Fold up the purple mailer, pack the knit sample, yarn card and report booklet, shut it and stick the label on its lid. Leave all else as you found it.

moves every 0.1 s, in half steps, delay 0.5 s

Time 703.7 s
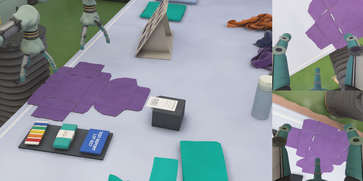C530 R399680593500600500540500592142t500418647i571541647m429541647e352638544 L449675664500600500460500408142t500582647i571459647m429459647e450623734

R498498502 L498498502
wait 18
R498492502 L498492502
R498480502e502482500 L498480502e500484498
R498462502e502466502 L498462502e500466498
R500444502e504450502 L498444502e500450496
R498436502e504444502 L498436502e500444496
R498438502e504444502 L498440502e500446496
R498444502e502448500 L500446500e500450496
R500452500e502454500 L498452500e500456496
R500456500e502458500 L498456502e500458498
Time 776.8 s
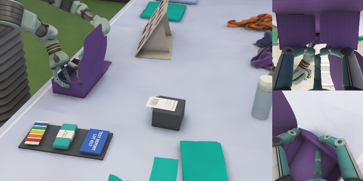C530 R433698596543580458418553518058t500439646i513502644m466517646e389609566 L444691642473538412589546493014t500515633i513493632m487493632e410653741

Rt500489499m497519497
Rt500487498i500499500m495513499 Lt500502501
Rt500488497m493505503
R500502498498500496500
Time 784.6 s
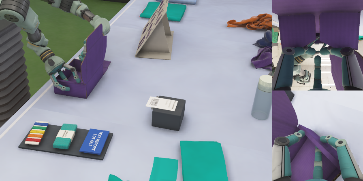C530 R434700596563566459430571507036t500453649i514508645m488510655e392607576 L445691642473538412589545493014t500515633i513493633m487493632e410653740

hold
hold
R496526496502502514500
R496524496504502518500 Lt500501501
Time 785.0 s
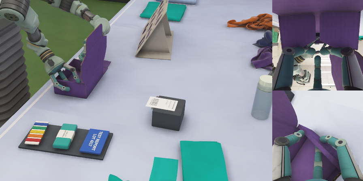C530 R434700596563566460430571507036t500453649i514507645m488510654e392606577 L444691642473538412589545492014t500516633i513493633m487493632e410653740

R498524496506502522500
R498524496508502524500m507499498
R498526494506502522500m508499498
Rm508499498
Rm509499498
Lt500501500
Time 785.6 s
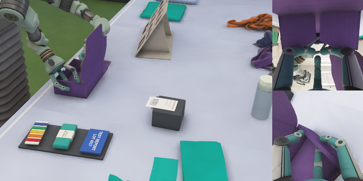C530 R434700596561568460428569508036t500452649i514507645m488509654e392606576 L444691642473538412589545492014t500515633i513493633m487493632e410653740

Li507500501
hold
hold
R496522496
R496514494 Li508500503
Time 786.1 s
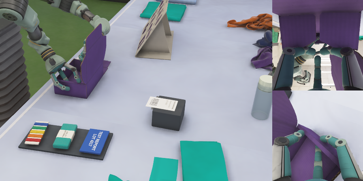C530 R434700596560570460427568508036t500452649i515507646m489509655e392605575 L444691642473538412589545492014t500515633i513493633m487493632e410653739

R494508494
R494504496
R494504496
Lt500503501i507500503
hold
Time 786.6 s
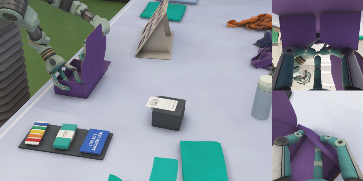C530 R434700596559570460426567508036t500452649i515507646m489509655e392605575 L444691642473538412589545492013t500515632i512493632m487493632e410653740

hold
Rm510498497 Lt500504502i507501503
Rt500500499
Rt500469496 Lt500505502
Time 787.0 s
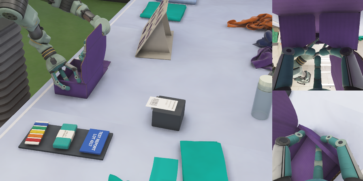C530 R434699596558572461424565508035t500455649i514509646m489511655e391603574 L445691642473538412589546493013t500514632i513492632m487493632e410652740

Rt500470496
Rt500470494i483494490m509501498
Rt500484495i484497491m510505498
Rt500500501
